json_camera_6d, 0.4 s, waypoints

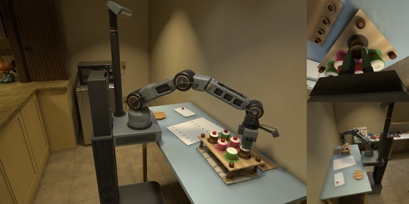R 450 208 856, 0 93 37, -37 34 -86, 19. Base. Camera 1522, 1 -93 -37
{"arm": {"position": [0.450, 0.208, 0.856], "rotation": [0.929, 0.134, -0.344, -0.369, 0.344, -0.864], "gripper": 0.019}, "base": [0.000, 0.000, 0.000]}

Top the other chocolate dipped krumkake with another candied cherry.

{"arm": {"position": [0.450, 0.208, 0.857], "rotation": [0.929, 0.134, -0.344, -0.369, 0.343, -0.864], "gripper": 0.030}, "base": [0.000, 0.000, 0.000]}
